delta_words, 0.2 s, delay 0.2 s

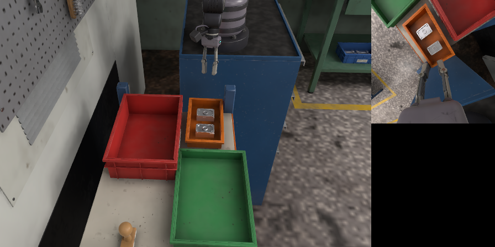R 73 542 864, -3 97 -22, -92 6 38, 20. Camera 726, 0 67 74, 100 0 0

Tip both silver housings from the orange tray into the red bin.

R left 46 down 71 away 22 tipnear 8 ccw 13 tipleft 5
